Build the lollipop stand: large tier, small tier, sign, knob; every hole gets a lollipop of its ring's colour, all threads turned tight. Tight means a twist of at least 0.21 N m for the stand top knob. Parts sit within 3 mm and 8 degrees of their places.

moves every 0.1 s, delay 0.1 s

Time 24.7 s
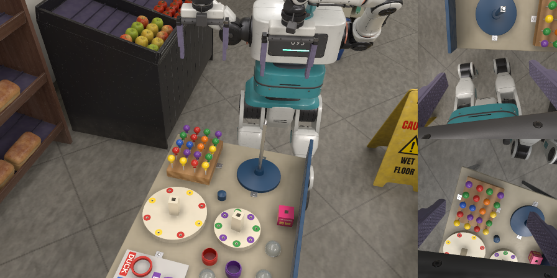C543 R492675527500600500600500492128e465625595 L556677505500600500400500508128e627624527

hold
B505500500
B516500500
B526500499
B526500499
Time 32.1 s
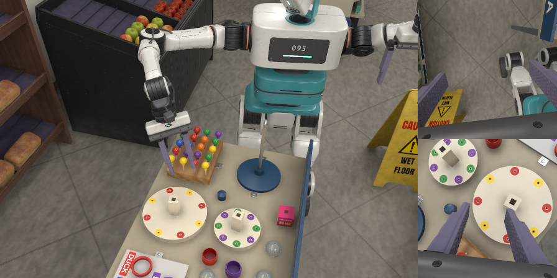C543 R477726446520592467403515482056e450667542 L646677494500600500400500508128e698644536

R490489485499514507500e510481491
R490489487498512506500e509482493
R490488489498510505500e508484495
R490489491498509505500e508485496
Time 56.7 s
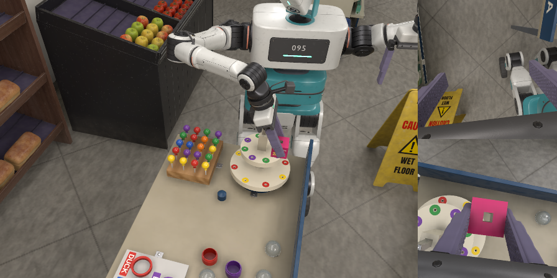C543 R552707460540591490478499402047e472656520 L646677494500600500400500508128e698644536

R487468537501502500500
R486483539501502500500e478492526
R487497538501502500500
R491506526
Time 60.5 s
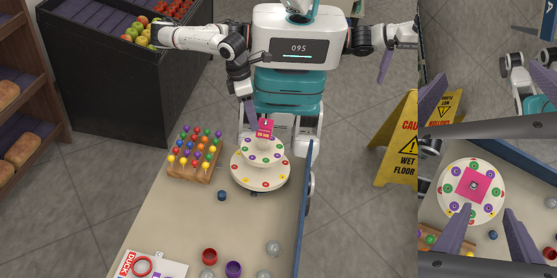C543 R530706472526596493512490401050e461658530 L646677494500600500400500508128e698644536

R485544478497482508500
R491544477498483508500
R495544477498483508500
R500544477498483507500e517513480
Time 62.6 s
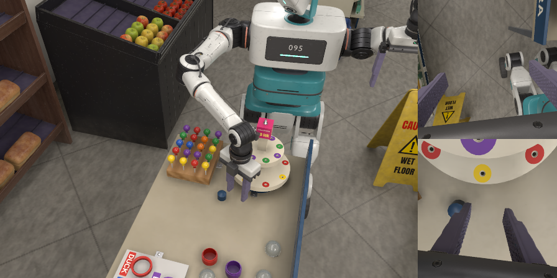C543 R515759453500600500569500428050e477678519 L634677487500600500402500520128e690644520

B500500481
R501500500
R502500499 L502500501
hold
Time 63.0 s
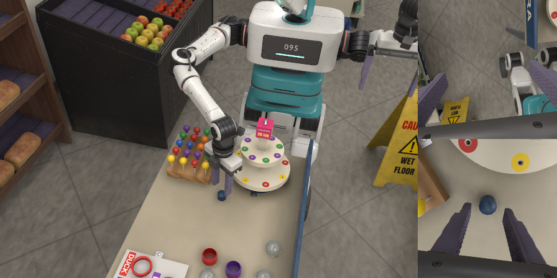C543 R508759456500600499565500424050e475678522 L629677484500600500403500525128e688644517

hold
hold
hold
R500501500500503500500
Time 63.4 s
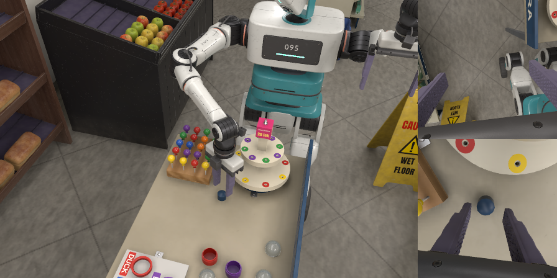C543 R509759456500600500565500424050e475678522 L630677484500600500403500525128e688644517

R499503501500507500500
R498506501500511500500
R498510501500513500500
R499516500500510500500
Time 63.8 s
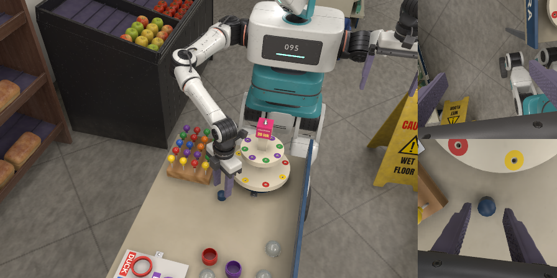C543 R508762457500600500553500415050e475679522 L630677484500600500403500525128e688644517

R500521500
R500519500
R500512500
R500506500
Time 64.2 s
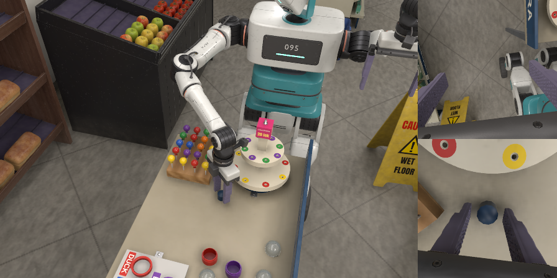C543 R508769457500600500550500413050e476683522 L630677484500600500403500525128e688644517

hold
hold
R500499500500500500473
hold
R500500500
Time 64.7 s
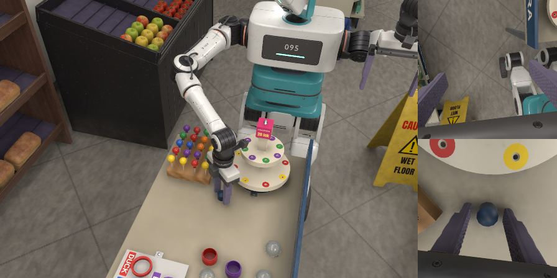C543 R508770457500600500550500413048e476683522 L630677484500600500403500525128e688644517

hold
hold
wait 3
R500493500
R500483500
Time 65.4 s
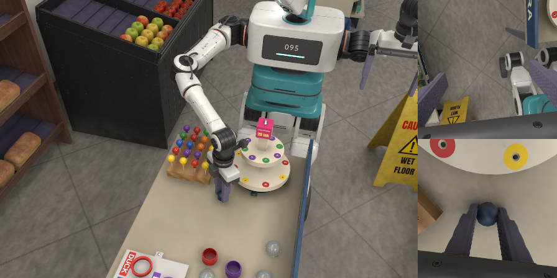C543 R508770457500600500550500413031e476683522 L630677484500600500403500525128e688644517

R500468500
R501456500500499500500
R506450498500494500500
R513450497501486500500
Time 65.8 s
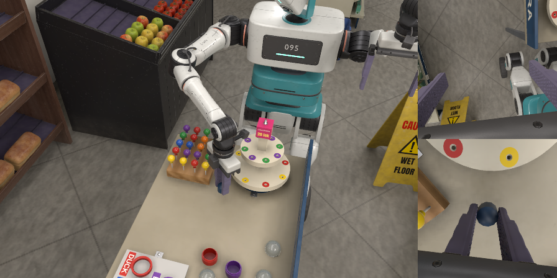C543 R508754456500600499551499414031e475674523 L630677484500600500403500525128e688644517

R521452498501477500500
R528456500500470500500
R530458505500467500500
R529458510500467500500
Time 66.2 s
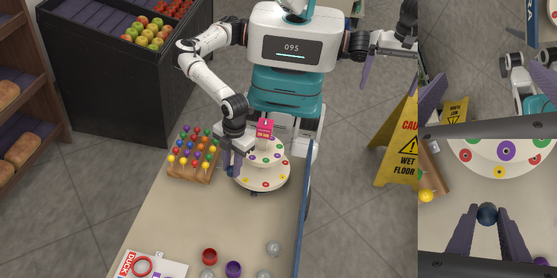C543 R519733456500600499580500440031e481666521 L630677484500600500403500525128e688644517

R528458514500467500500e510477501
R526459517500467500500
R525460519501467500500
R524461520501467500500
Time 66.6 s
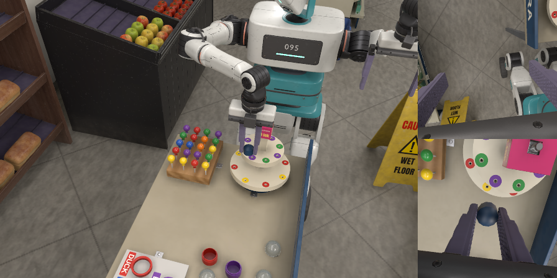C543 R531714463500600499599500487031e485656522 L630677484500600500403500525128e688644517

R524467521501467500500
R523476522500467500500
R521485520500469500500
R517492518501473500500
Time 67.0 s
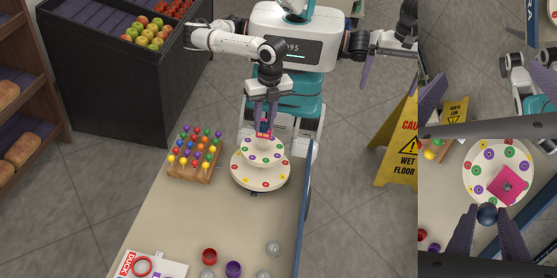C543 R541701473500600499593500538031e488652522 L630677484500600500403500525128e688644517

R512499512501482500500
R506505506500491499500
R502505502
R500502500
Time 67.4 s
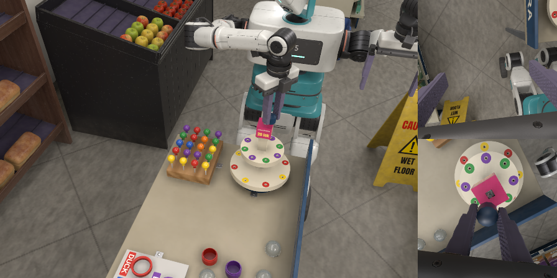C543 R545701477500600500581500558031e487653522 L630677484500600500403500525128e688644517

hold
hold
R497501505
R494501509
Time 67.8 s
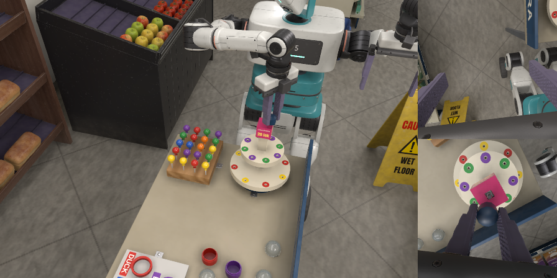C543 R545701478501600500581500558031e487653522 L630677484500600500403500525128e688644517

R493501510
R494502510
R496503506501500501500
R499504502e499498502
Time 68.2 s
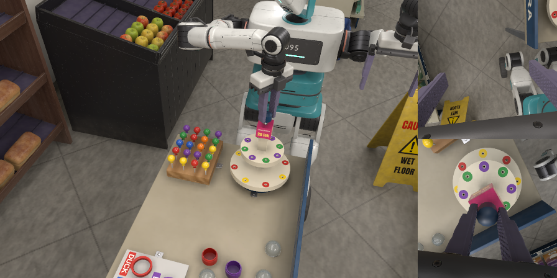C543 R542702482500600500581500558031e483653524 L630677484500600500403500525128e688644517

R500506500
R500506500
R500506500
R500505500
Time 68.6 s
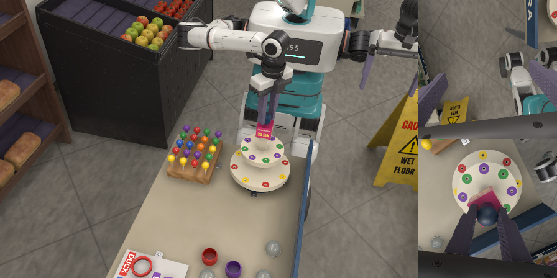C543 R542705482499600500581501558031e483653524 L630677484500600500403500525128e688644517

hold
hold
R500503500500523499500
R500503500500546499500
R500503500501554500500
